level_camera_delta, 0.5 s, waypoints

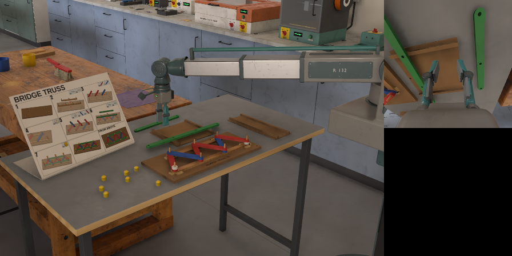R -116 734 1856, 0 100 0, -53 0 85, 40. Base. Camera 790, 0 38 92, 100 -1 0

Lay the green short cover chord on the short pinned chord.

R470513592500472500500 B500500500
